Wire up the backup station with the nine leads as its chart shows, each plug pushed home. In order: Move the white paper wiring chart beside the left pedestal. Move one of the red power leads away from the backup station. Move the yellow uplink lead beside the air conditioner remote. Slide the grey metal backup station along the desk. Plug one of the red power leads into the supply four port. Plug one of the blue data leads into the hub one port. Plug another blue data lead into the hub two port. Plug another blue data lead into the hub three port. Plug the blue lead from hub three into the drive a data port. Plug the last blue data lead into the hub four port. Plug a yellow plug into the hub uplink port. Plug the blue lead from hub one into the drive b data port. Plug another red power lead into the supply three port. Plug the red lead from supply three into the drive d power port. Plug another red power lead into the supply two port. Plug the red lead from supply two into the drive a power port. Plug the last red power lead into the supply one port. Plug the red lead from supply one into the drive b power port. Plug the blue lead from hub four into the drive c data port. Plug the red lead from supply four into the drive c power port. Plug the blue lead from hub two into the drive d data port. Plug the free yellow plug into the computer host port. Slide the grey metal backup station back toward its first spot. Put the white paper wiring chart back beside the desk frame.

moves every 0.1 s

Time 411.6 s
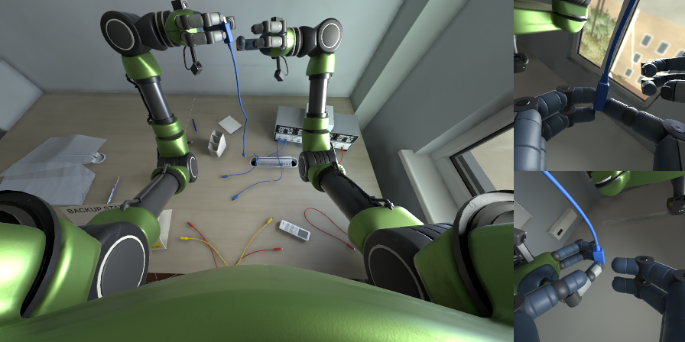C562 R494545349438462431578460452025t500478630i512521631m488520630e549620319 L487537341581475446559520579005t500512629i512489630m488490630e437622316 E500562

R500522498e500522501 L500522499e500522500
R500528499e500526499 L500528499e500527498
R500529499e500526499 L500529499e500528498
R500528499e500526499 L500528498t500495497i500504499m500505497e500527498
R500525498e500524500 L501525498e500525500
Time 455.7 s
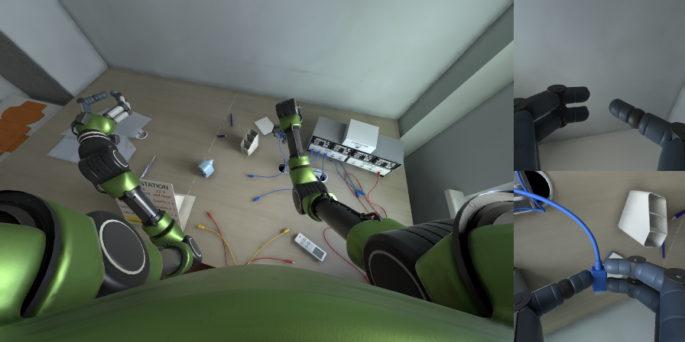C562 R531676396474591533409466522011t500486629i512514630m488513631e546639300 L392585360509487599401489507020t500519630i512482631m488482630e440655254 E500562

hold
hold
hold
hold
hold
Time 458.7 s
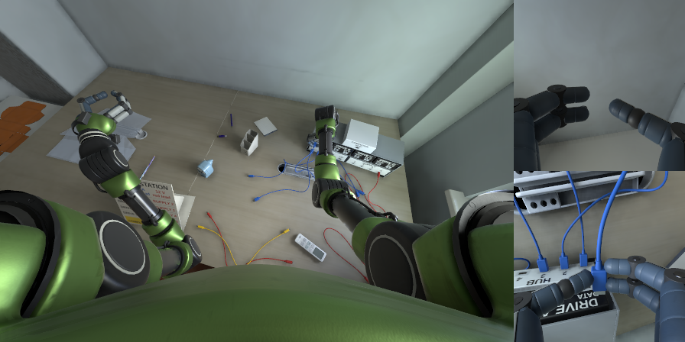C562 R578692391482597516407477529011t500486629i512514630m488513630e562638301 L392586360509487599401489507020t500519630i512482631m488482630e440655253 E500562

R510533497
R503529498500501499500t500507496m500493496
R501518499t500508496i500493496m500492496
R500508499t500507497i500493497m500493497
Rt500506497i500494497m500494497
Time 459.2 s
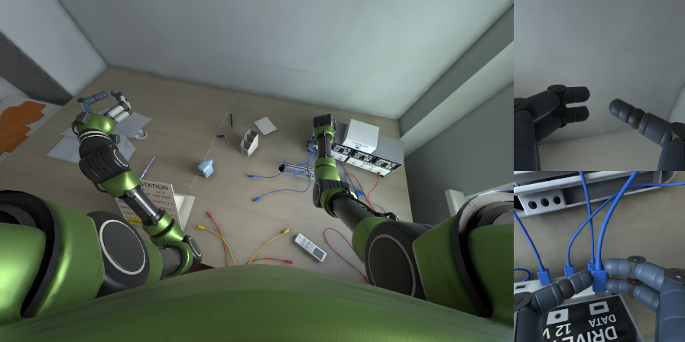C562 R580701391483597516407478530010t500486629i512514630m488513630e563638301 L392586360509487599401489507020t500519630i512482631m488482630e440655253 E500562

hold
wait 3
R500498499 L500501498
Re500505501 L500504498e500505501
Re500510501 L500510498e499511501
Re500516501 L500514499e499516502
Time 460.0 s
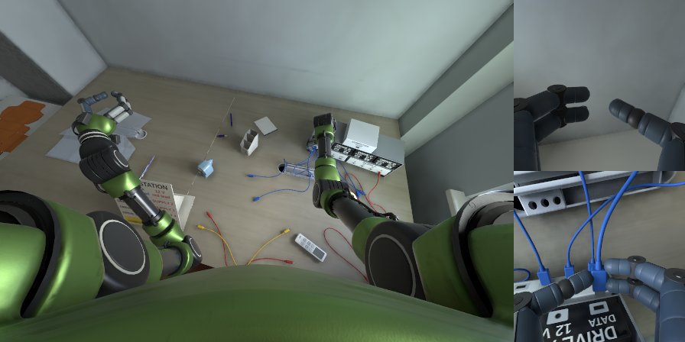C562 R580700391483597516407479530011t500486629i512514630m488513630e563639301 L392586360509487599401489507020t500519630i512482631m488482630e440656253 E500562

Re500517501 L500516499e499518502
Re500516501 L500516499e499517501
R500500499e500513502 L500513499e499514501
Re500508502 L500508499e500509501
hold
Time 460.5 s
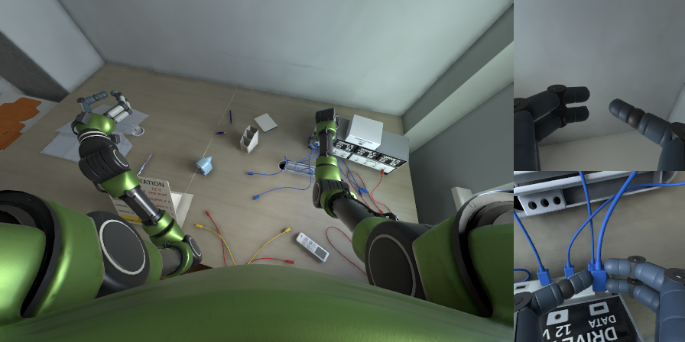C562 R580693390483597516407479530011t500486629i512514630m488513630e563638301 L392586360509487599401489507020t500519630i512482631m488482630e440655253 E500562

hold
hold
R501501501494502492500t500507496i500493496m500493496
R501501504488503485500t500509495i500492496m500492496
R502500507489502486500
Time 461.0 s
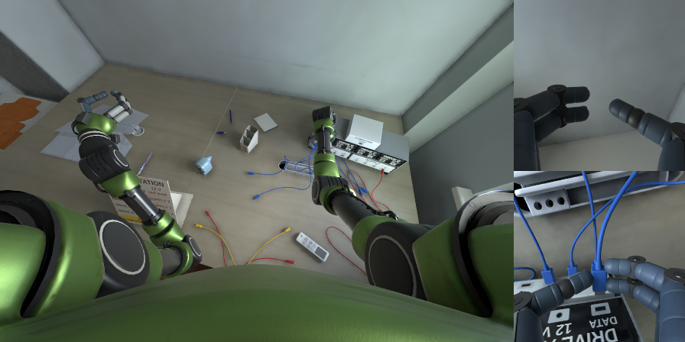C562 R580693391491599510406488533010t500486628i512514630m488513630e561635305 L392586361509487599401489507020t500519630i512482631m488482630e440655254 E500562

R503500508 L500500499
R505500508m500492495
R505499508
R505498508
R504499507
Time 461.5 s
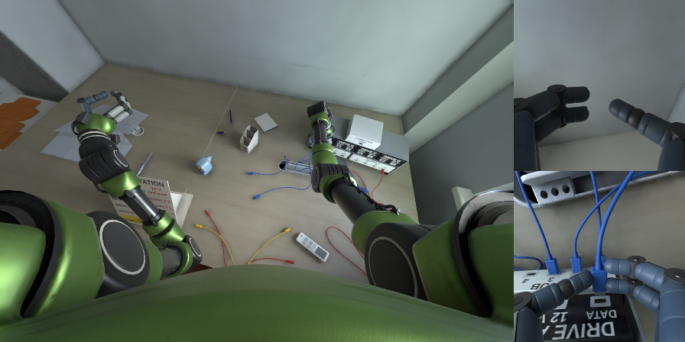C562 R582693395498600505406496534010t500486628i512514630m488513630e561629312 L392586360509487599401489507020t500519630i512482631m488482630e440655253 E500562

R503499506
R503499505
R503499504
R503498504
R503498504
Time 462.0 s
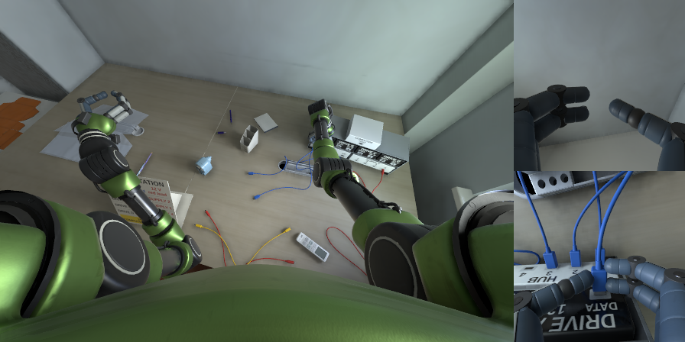C562 R583693397498600505406496534010t500486628i512514630m488513630e562626315 L392586360509487599401489507020t500519630i512482631m488482630e440655253 E500562

R503499505t500510494i500490494m500491495
R503499506t500512493i500489494m500490494
R503499507t500513492i500488493m500489494
R504498508
R505498509
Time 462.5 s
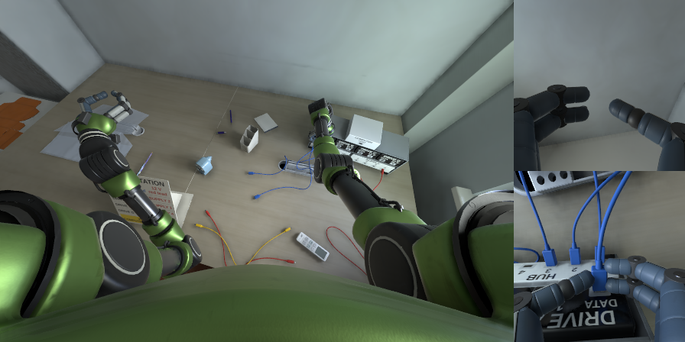C562 R584693400498600505406496534010t500487628i512514630m488513630e562623318 L392586361509487599401489507020t500519630i512482631m488482630e441655254 E500562

R505498510t500513492i500488494
R505499509
R504498508
hold
hold
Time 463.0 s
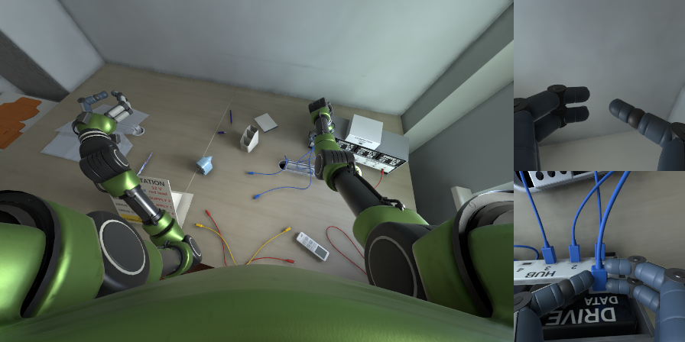C561 R585694401498600505406496534010t500487628i512514630m488513630e563621321 L392586361509487599401489507020t500519630i512482631m488482630e441655255 E500562

hold
R503498505
R501498501
R500498498
R499498496
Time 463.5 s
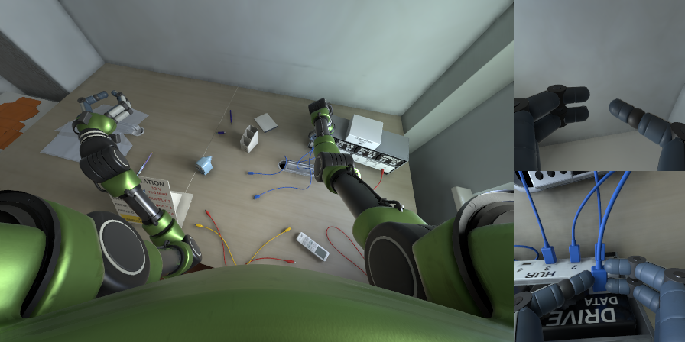C562 R584694400498600506406496534010t500487628i512514630m488513630e562623318 L392586361509487599401489507020t500519630i512482631m488482630e440655254 E500562

R499497496
hold
R499498497
R499498497
hold
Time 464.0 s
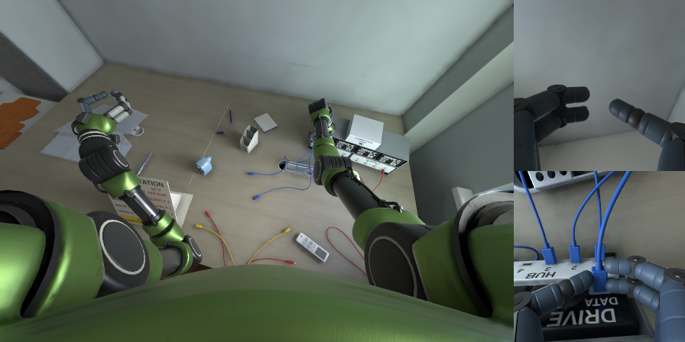C562 R584693399498600506406496534010t500487628i512514630m488513630e562624316 L392586360509487599401489507020t500519630i512482631m488482630e440655253 E500562

R500499498
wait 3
Rt500511493i500490495m500490495
Rt500505497i500496498m500496498
Rt500499500i500501500m500501500
Rt500498500i500502500m500502500
